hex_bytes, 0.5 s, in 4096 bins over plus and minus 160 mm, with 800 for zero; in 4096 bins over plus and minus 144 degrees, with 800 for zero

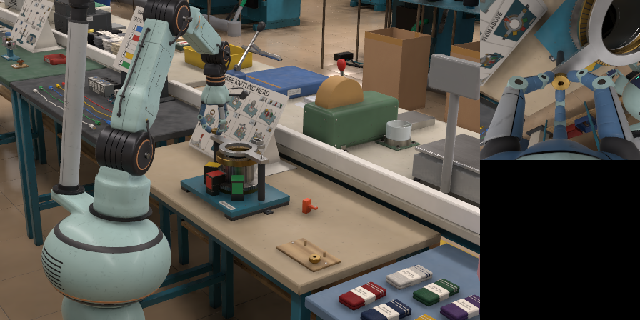R -79 749 2265, 0 100 0, -58 0 -82, 24, tips 0 -18 146, 18 11 146, -18 11 146. Base. Camera 937, 0 35 94, 100 0 0

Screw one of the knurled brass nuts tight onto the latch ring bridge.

800803843800800800F058008217F07C47DE7D882B7E67E4800800800
